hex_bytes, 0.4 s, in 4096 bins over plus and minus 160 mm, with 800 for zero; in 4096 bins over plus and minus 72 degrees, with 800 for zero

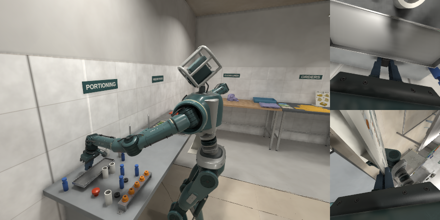R 317 451 1369, 13 68 -72, 80 -50 -33, 2. L -476 598 857, -28 96 9, -33 -1 -94, 20. Base. Camera 638, 0 25 97, 100 -1 0

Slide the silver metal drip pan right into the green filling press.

800800800800800800FF47727F35FD811808829E7C800800800
